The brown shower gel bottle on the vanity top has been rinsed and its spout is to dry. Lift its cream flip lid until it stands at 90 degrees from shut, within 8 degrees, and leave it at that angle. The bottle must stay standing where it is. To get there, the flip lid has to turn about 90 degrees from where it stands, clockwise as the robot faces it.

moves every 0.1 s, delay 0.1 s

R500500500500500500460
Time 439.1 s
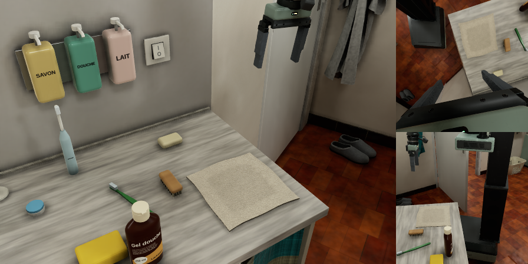C534 R553598471492600503410494456110e582531459

R490499494501502503460
R476498485502506507460
R465496475502509510500
R460494467501511512500
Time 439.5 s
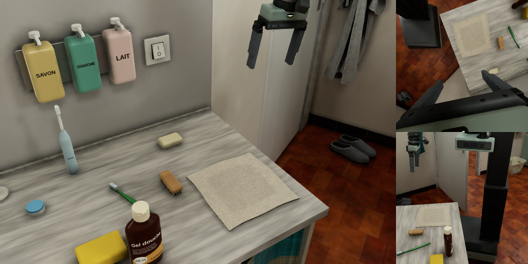C534 R546597467486599506408489461102e580531456

R461493461500512513460
R464493457498512513460
R469494453496512511467
R474494450494511509500
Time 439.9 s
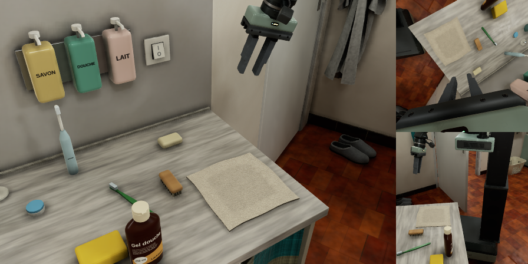C534 R530595449470595509406472478017e575531441

R480494447493511508500
R486496445493511506500
R491498445492511504500
R496499445492511503500
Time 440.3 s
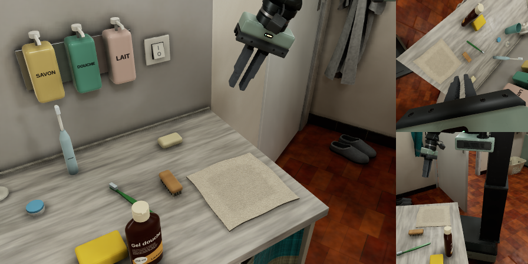C534 R522593426462592507407462497014e572531423

R500499444492511502500
R502500443491511501500
R504500444491511501500
R506500445491511501500
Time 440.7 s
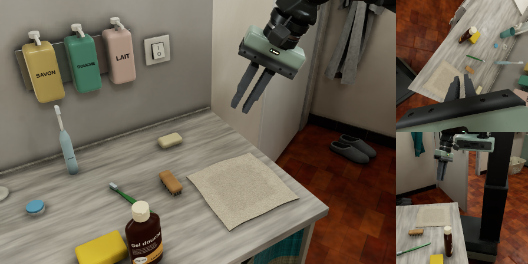C534 R522592402461592503410461518014e573531406

R509500445491511501500
R510500445491511500500
R510500453492509500500
R509499464494507500500
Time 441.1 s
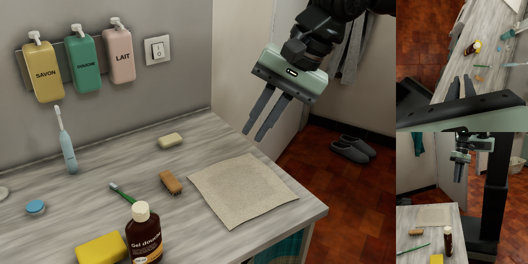C534 R525592378460592499415463537014e576531389

R506499479496504499500
R502500492
R500500499499500500500
hold
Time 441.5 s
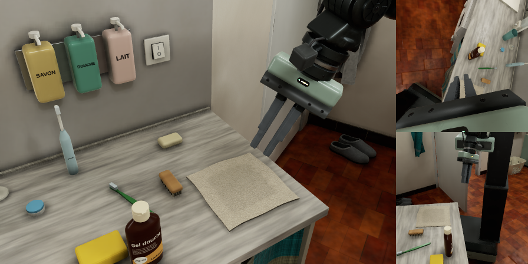C534 R527592370460592497417465543014e577531381

hold
R500501500
R500504500e500504500
R500509500e499509500
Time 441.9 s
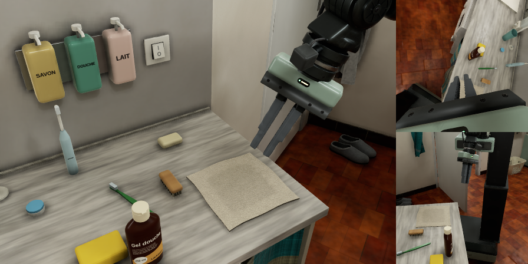C534 R527593370460591497417465543014e578531382

R500513500e499513500
R500517500e500517500
R500521500e499520500
R500525500e497522500
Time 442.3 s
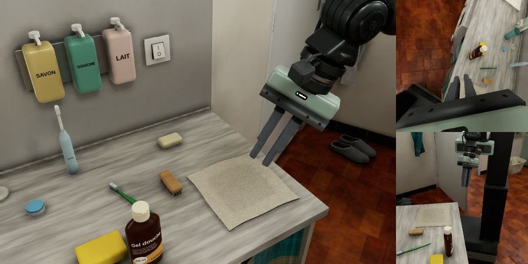C534 R527599370460591497417465543014e578536382

R500528501e495522500
R500528501e496522500
R500528500e497522499
R500526500e499522499
